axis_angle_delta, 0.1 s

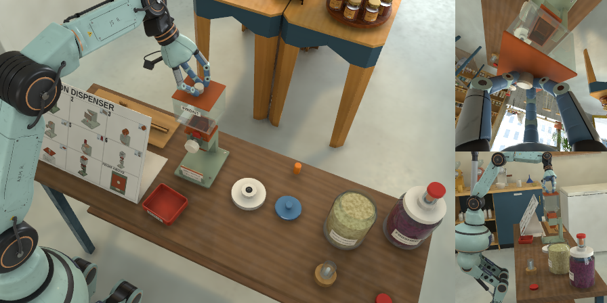R 529 -210 366, 3 -53 -85, 100 1 3, 17, tips 0 -30 146, 6 6 146, -10 5 147. Base. Camera -179 -622 1203, 53 24 -82, 44 -90 2

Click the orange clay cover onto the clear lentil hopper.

position: -0.1 -0.2 -1.1; rotation: 0.53 0.29 -0.80 0.6; gripper: 2.0; thumb: 0.0 -0.7 0.0; index: 0.4 0.2 0.0; middle: -0.3 0.1 0.0
base: 0.0 0.0 0.0
